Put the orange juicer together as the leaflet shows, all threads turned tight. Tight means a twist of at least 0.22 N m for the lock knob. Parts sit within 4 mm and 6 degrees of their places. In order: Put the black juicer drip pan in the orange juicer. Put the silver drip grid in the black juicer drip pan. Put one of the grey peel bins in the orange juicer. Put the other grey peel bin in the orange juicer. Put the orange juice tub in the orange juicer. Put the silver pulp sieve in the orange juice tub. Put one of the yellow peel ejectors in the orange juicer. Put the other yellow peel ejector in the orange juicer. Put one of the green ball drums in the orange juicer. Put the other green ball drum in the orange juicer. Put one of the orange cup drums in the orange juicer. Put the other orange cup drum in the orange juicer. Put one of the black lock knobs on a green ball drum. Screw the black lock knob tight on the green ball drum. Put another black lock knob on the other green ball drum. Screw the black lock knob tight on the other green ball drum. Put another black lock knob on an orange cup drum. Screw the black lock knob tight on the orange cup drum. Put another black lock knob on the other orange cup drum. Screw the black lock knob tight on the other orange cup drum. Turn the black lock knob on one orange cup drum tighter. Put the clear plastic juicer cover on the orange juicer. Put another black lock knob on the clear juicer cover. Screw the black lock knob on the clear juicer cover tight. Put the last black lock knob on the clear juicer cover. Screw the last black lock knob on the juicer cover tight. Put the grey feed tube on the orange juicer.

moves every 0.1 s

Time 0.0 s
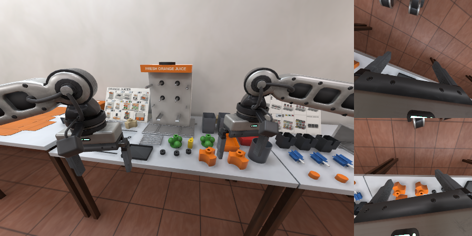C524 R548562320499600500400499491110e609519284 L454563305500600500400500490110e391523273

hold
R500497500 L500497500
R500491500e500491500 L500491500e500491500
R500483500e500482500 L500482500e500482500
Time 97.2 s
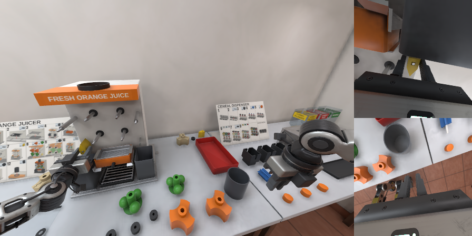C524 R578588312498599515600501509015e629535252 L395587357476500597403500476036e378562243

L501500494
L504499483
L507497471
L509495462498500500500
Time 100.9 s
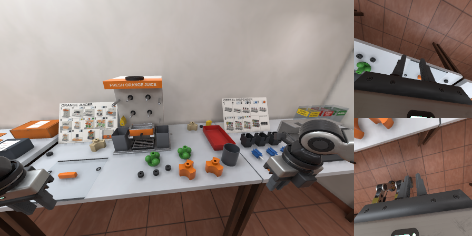C524 R578588312498599515600500509015e629535252 L409588296498599515403502475036e371539227

R501500500500501500500 L501500501 B501500458
R501500499 B500500445
L501500501 B499500436
R501500499 B499500432
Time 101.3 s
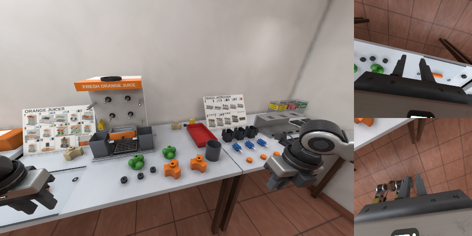C524 R578588312498599515600500508015e629535251 L409588296498599515403502475036e371540228

B500500434
B500500440
B500500451
R499500500 B500500466
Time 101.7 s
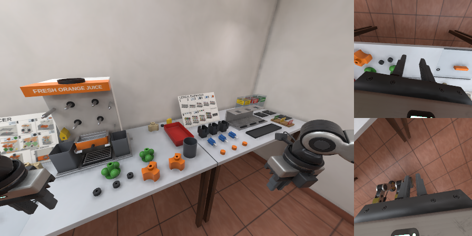C524 R578588312498599515600501509015e629535251 L409588297498599515403502475036e371540228

L499500499 B500500484
R498500501 B504500496
L499500499 B513500501
B525500501
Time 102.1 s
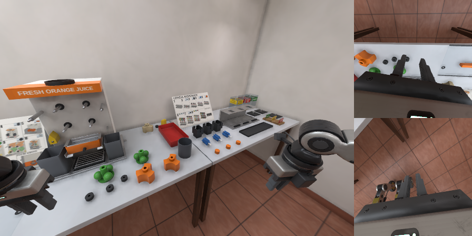C524 R578588313498599516600500509015e629535253 L409588296498599515403502475036e371540228

B537500500
B548500500
B556500499
B561500499
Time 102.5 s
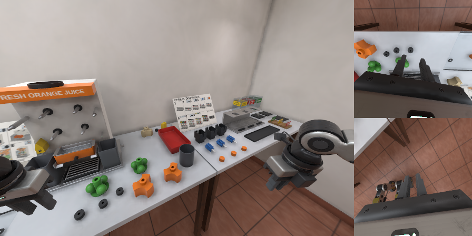C524 R578588313498599515600500509015e629535252 L409588296498599515403502475036e371540227

B564500500
B565500500
B564500500
B560500499
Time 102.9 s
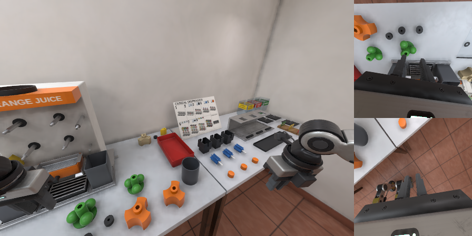C524 R578588312498599515600500509015e629535252 L409588296498599515403502475036e371540227

B554500500
B545500500
B535500500
B524500500
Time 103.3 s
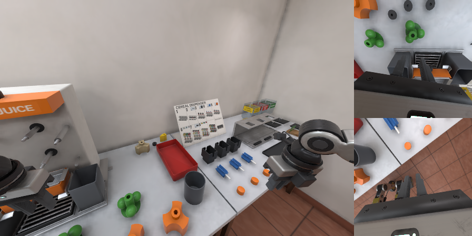C524 R578588312498599515600500509015e629535251 L409588296498599515403502475036e371539227

B512500500
B503500502
B499500508
B499500518
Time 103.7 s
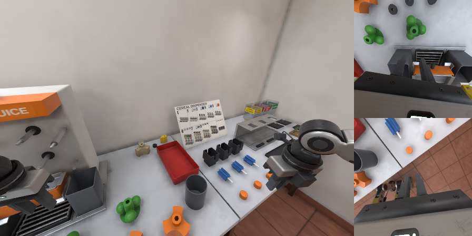C524 R578588313498599515600500509015e628535252 L409588296498599515403502475036e371540228

B500500527
L499500500 B501500536
B501500544
R499500501500499500500 B501500551
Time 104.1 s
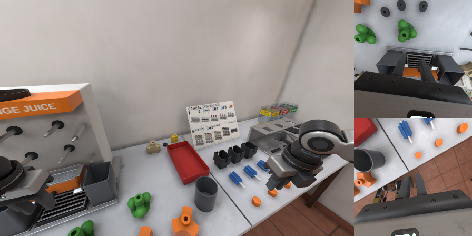C524 R578588312498599515600500509015e628535252 L409588296498599515403502475036e371539227

L500500499 B500500557
B500500564
B500500570
B500500574
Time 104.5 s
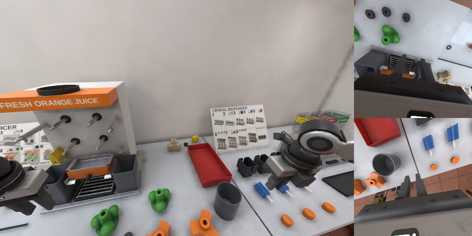C524 R578588313498599515600501509015e628535252 L409588296498599515403502475036e371539227

L499501500 B500500577
B500500580
B500500582
B500500582
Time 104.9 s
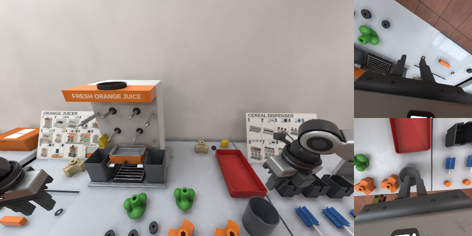C524 R578588313498599515600500509015e628535252 L408588296498599515403502475036e371539227

B500500582
B500500581
B500500578
B500500575
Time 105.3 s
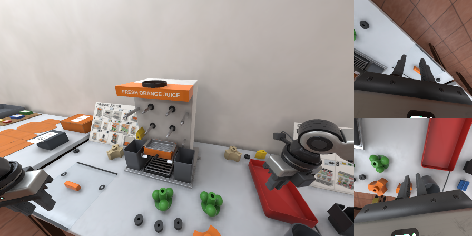C524 R578588313498599515600500509015e629535252 L408588296498599515403502475036e371539227

R500500500 B500500571
B500500566
B500500560
B500500553
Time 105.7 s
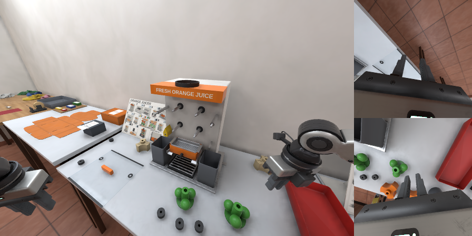C524 R578588313498599515600500509015e628535252 L408588296498599515403502475036e371539227

L501500500 B500500545
B500500538
R501500500 L501499501 B500500530
B500500521
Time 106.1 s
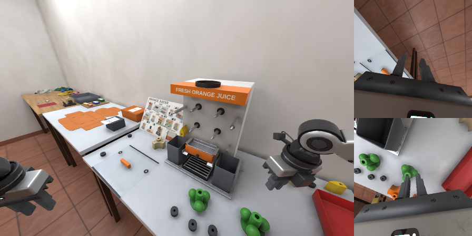C524 R578588313498599515600500509015e629535252 L409588296498599515403502475036e371539227

R501500499 B500500511
hold
hold
hold
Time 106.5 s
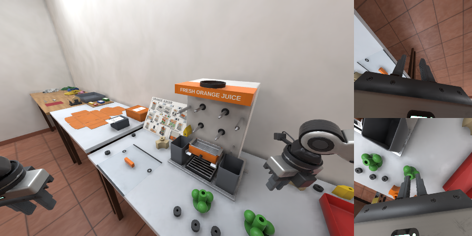C524 R578588312498599515600500509015e629535252 L409588296498599515403502475036e371539227

hold
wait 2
R500499500e500503500 L500499500e500503500
Re500507500 Le500507501
Re500510500 Le500510501
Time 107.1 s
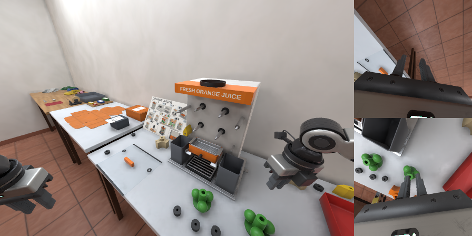C524 R578587312498599515600500509015e629535252 L409586296498599515403502475036e371539227

Re500511501 Le500513502
Re500513501 Le500515503
Re499515502 Le500517504
Re499516503 Le500519505
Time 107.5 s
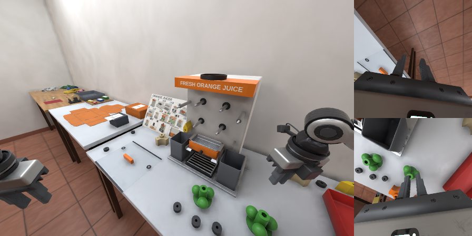C524 R578580312498599515600500509015e628534252 L409580296498599515403502475036e371539228

Re499517503 Le500520506
Re499517504 Le501521507
Re499517504 Le501520507
R500500500e499515504 Le501519507
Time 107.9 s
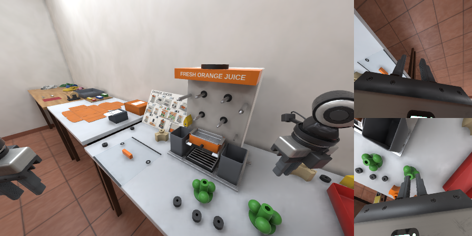C524 R578572312498599515600500509015e628533253 L409572296498599515403502475036e371540231

Re499513504 Le500517508
Re499513504 Le501517508
Re498513504 Le501516508
R500501500e498513505 Le501517509
